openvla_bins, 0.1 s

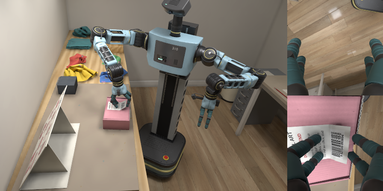R -127 48 1271, 10 81 57, 99 -10 -2, 51, tips 19 -31 130, 19 37 130, -19 32 131, -19 -31 130. L 320 116 1149, -8 82 57, 31 -52 79, 112, tips 19 67 131, 19 -66 131, -19 -66 131, -19 66 131. Base. Camera 1669, 8 -82 -57

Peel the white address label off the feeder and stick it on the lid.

129 128 128 128 128 128 144 128 126 128 128 128 128 128 129 128 128 126 128 128 128 128 128 128 128 255 128 128 128 128 128 128 128 128 128 128 128 128 128 128 128
